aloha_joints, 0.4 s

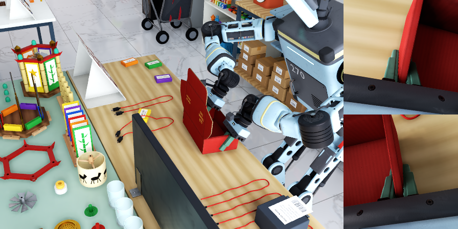R joints 105 39 -104 120 34 -77 95, 511 -149 31, 59 -2 -81, -3 -100 0, 10. L joints 107 27 -105 113 38 -77 97, 519 76 30, 58 -2 -82, -2 -100 1, 10. Torso joints 410. Base. Camera 1136 1114 987, -30 -77 -56, -94 35 1
[1.871, 0.466, -1.839, 1.974, 0.665, -1.340, 1.696, 0.09, 1.825, 0.680, -1.810, 2.100, 0.591, -1.348, 1.656, 0.09, 0.410, 0.000, 0.000, 0.000]

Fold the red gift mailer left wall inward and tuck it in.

[1.869, 0.431, -1.828, 1.949, 0.675, -1.359, 1.706, 0.31, 1.840, 0.754, -1.822, 2.124, 0.593, -1.308, 1.625, 0.31, 0.409, 0.000, 0.000, 0.000]
